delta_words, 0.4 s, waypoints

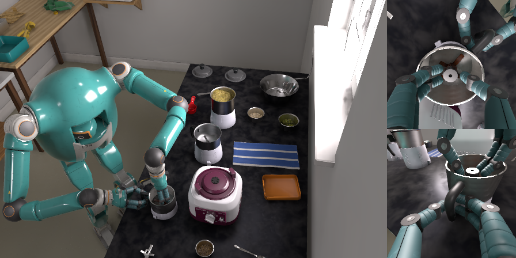R -269 1196 865, 87 41 27, 29 1 -96, 11, tips 0 -15 145, 12 13 146, -12 13 147. L -196 1160 842, 0 100 1, -39 -1 92, 30, tips 0 24 146, 12 -23 147, -12 -23 147. Base. Camera 1244, -4 69 73, 100 6 0

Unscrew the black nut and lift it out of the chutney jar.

R right 3 away 1 close 11t500506500i500494500m500492500 L down 4 ccw 5 open 1t500501500i500500500m500500500 B500500500
